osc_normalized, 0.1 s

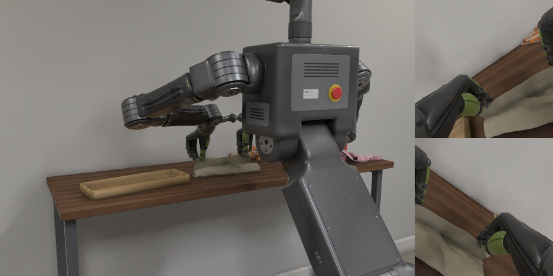R 493 -111 68, 15 7 -99, 99 0 15, 0, tips 15 39 125, 22 50 125, 5 48 125, -12 47 121, -27 49 110. L 493 74 69, 16 -6 -98, -99 -2 -16, 0, tips 15 -43 124, 27 -48 125, 3 -51 125, -13 -47 122, -28 -49 109. Base. Camera -835 729 376, 88 -45 -16, -46 -89 0

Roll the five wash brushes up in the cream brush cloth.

[-0.046, -0.003, 0.000, 0.000, -0.028, -0.013, 1.00, 0.000, 0.000, 0.000, 0.000, 0.000, 0.000, 0.000, 0.000, 0.000, 0.000, 0.000, 0.000, 0.000, 0.000, 0.000, -0.038, 0.001, 0.004, -0.001, -0.041, -0.001, 1.00, 0.000, 0.000, 0.000, 0.000, 0.000, 0.000, 0.000, 0.000, 0.000, 0.000, 0.000, 0.000, 0.000, 0.000, 0.000, 0.000, 0.000, 0.000]
